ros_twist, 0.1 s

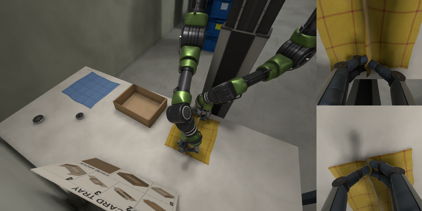R 548 12 31, 0 -1 -100, -3 -100 1, 0, tips 0 -7 142, 12 8 144, -12 7 144. L 335 -14 31, 0 1 -100, -3 -100 -1, 0, tips 0 6 143, 12 -7 145, -12 -7 145. Base. Camera 867 71 693, -54 -37 -76, -55 83 -2

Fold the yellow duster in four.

right_twist: {linear: {x: -0.012, y: -0.014, z: 0.091}, angular: {x: 0.00, y: 0.00, z: 0.00}}
right_gripper: {position: 0.000}
right_thumb: {thumb_x: 0.000, thumb_y: 0.010, thumb_z: 0.003}
right_index: {index_x: 0.000, index_y: 0.000, index_z: 0.000}
right_middle: {middle_x: 0.000, middle_y: -0.012, middle_z: 0.003}
left_twist: {linear: {x: -0.015, y: 0.000, z: 0.089}, angular: {x: -0.05, y: -0.01, z: 0.05}}
left_gripper: {position: 0.000}
left_thumb: {thumb_x: 0.000, thumb_y: 0.000, thumb_z: 0.000}
left_index: {index_x: 0.000, index_y: 0.000, index_z: 0.000}
left_middle: {middle_x: 0.000, middle_y: 0.014, middle_z: -0.002}
cmd_vel: {linear: {x: 0.000, y: 0.000}, angular: {z: 0.00}}
